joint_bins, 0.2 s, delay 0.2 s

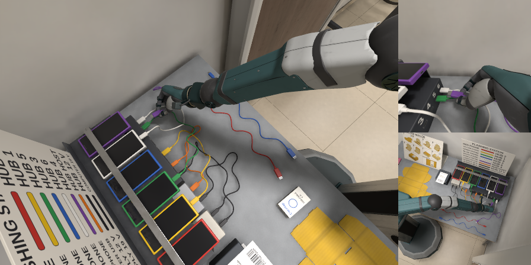R joints -32 84 56 -9 62, 698 444 76, 8 68 -73, 97 -22 -10, 2, tips 15 35 125, 16 60 126, 7 45 62. Torso joints 814. Base. Camera 373 502 719, 27 -16 -95, -64 -77 -5

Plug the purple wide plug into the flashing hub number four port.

125 136 118 130 129 0 128 128 128 128 128 128 128 128 128 128 128 128 128
